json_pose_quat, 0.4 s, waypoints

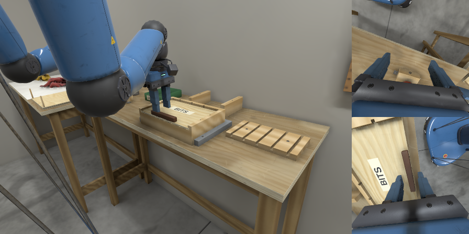R 425 -81 951, 3 0 -100, -98 20 -3, 36. L 468 344 981, 0 0 -100, 0 100 0, 94. Base. Camera -67 -489 1172, 75 54 -38, 56 -83 -6
{"right": {"position": [0.425, -0.081, 0.951], "rotation": [0.014, -0.633, 0.774, -0.008], "gripper": 0.036}, "left": {"position": [0.468, 0.344, 0.981], "rotation": [0.000, 0.000, -1.000, 0.000], "gripper": 0.094}, "base": [0.000, 0.000, 0.000]}

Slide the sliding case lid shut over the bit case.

{"right": {"position": [0.388, -0.072, 0.998], "rotation": [0.106, -0.629, 0.769, -0.036]}, "left": {"position": [0.467, 0.344, 0.982]}}
